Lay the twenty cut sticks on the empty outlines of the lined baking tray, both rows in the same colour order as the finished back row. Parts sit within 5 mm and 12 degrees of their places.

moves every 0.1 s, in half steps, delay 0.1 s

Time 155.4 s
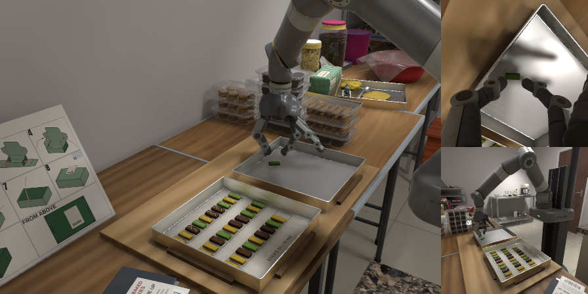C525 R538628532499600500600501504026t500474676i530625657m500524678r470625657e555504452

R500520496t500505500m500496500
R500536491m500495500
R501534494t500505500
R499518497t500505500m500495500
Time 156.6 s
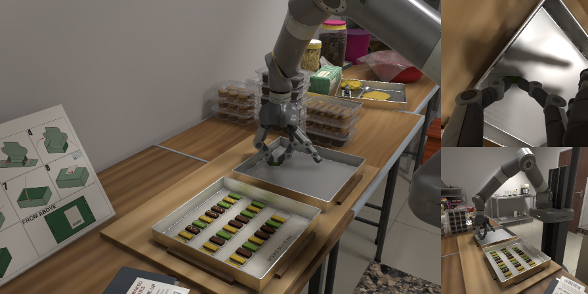C525 R538634531499600501600501504010t500482675i530617664m500515678r470617664e553506453

R500480500i500492505r500492505
R500472500i500492505r500492505
R498480499i500496503r500494504
Ri500495503r500493504
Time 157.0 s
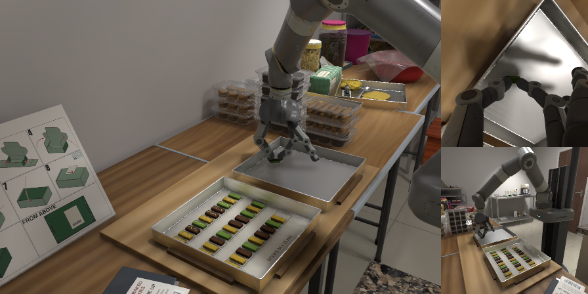C525 R538630531499600501600501505008t500483675i530606671m500514677r470606671e555504451

Ri500497502r500495503
Ri500500499r500498501
R502496501500496500500i500500499r500498501
R501486494498482499500
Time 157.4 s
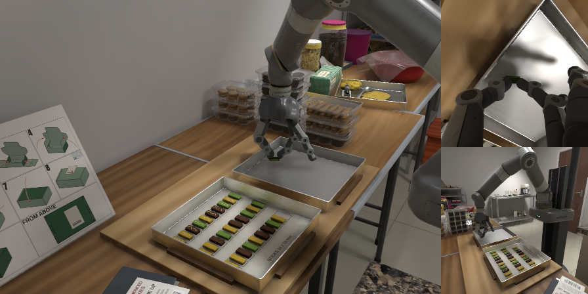C525 R538629531499600500600501505008t500483675i530603673m500514677r470601674e555504451

R500474480499464497500i500495502
R498460460502440496500i500493503
R494454440502418495500
R495466419503408493500i500495502r500499500
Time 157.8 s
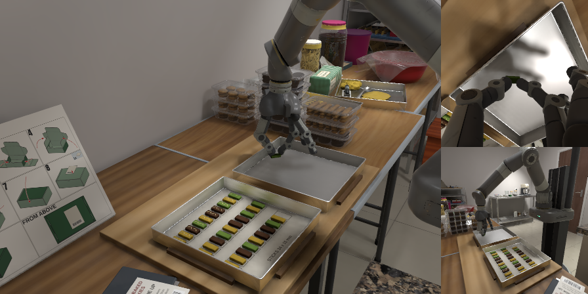C525 R538624527501600501595499532008t500483675i530599674m500514677r470600675e560498449

R495486404505404494500
R495498393505404494500
R495500388506406496500r500497501
R496500386505406498500
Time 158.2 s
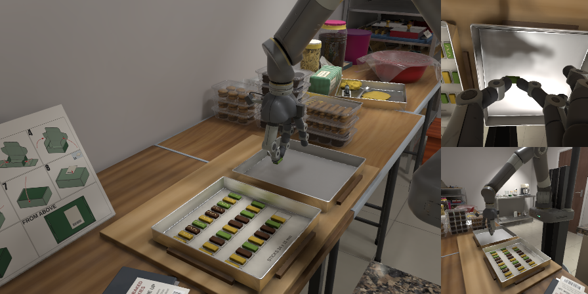C525 R536620507503600506549493587007t500483675i530595676m500514677r470598675e572485438

R498500387505406498500
R499500390505408498500
R498504396506408501500
R500516412505406502500
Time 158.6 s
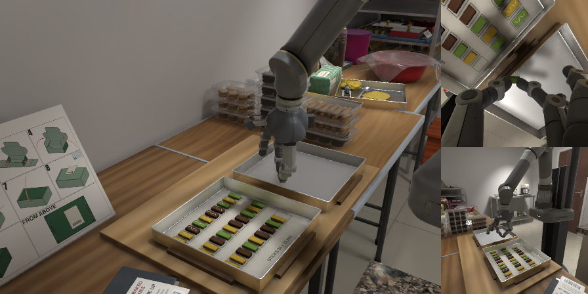C525 R536620482498599512480488597007t500483675i530595676m500514677r470596676e585476431

R501528433503412503500
R500542456503432503500
R501548474501454503500
R501540487499478502500
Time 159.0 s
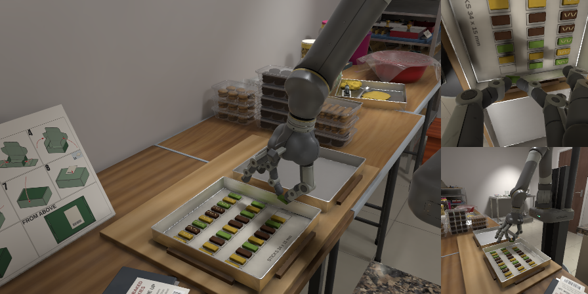C525 R535625466487599512425483564007t500483675i530595676m500513677r470596676e590474433

R501526498
R502516501
R502512501
R502508501500500500500
